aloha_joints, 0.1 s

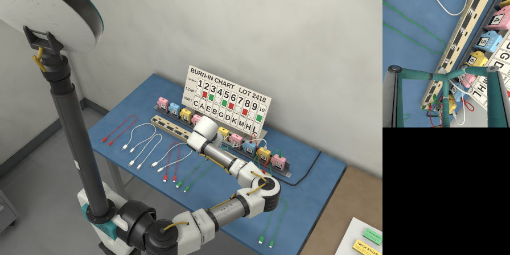R joints 87 29 -95 111 59 -82 89, 642 -25 879, 38 0 -93, 92 -7 38, 0, tips 0 -3 164, 8 3 167, -7 3 167. Torso joints 317. Base. Camera -284 -604 2300, 51 41 -75, 59 -81 -4
[1.519, 0.511, -1.651, 1.933, 1.038, -1.435, 1.550, 0.00, 0.000, -0.003, 0.164, 0.008, 0.003, 0.167, -0.007, 0.003, 0.167, 0.317, 0.000, 0.000, 0.000]

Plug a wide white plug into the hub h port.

[1.488, 0.498, -1.732, 1.927, 0.786, -1.366, 1.592, 0.00, 0.000, 0.001, 0.162, -0.002, -0.001, 0.161, 0.002, -0.002, 0.162, 0.317, 0.000, 0.000, 0.000]
